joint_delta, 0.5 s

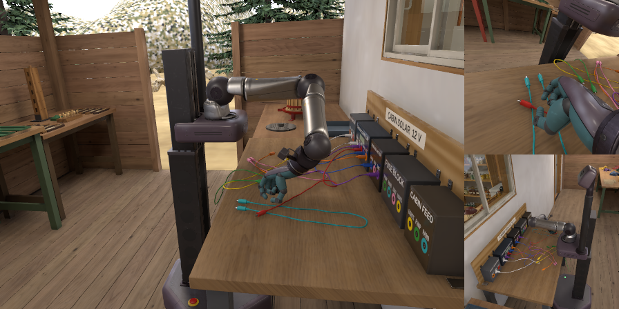R joints 7 89 -69 84 48 87 149, 265 -351 835, -24 -24 -94, -71 70 1, 8, tips 18 31 107, 18 63 108, 6 44 74, -10 40 66, -21 39 59. Torso joints 725. Base. Camera 315 -1285 1309, -16 94 -32, 99 15 -5

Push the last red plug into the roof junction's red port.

R515516503487515499509501t500500499i500500500m500500499r500500500l500500500 B500500500
